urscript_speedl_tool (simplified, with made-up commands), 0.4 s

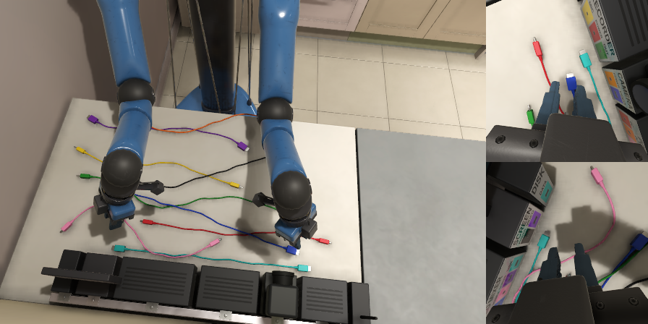R -296 805 199, -34 91 -24, -49 4 87, 23. L 164 803 154, 23 94 -23, -63 -4 -77, 23. Base. Camera 888, 3 91 41, 100 -3 0

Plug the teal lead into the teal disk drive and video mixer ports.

right: speedl(in_tool([0.011, -0.057, 0.026, -0.14, -0.10, 0.60]), a=5)
right: rq_move(193)
left: speedl(in_tool([0.046, 0.035, 0.040, 0.06, -0.28, -0.60]), a=5)
left: rq_move(193)
set_base([0.000, 0.000, 0.000])
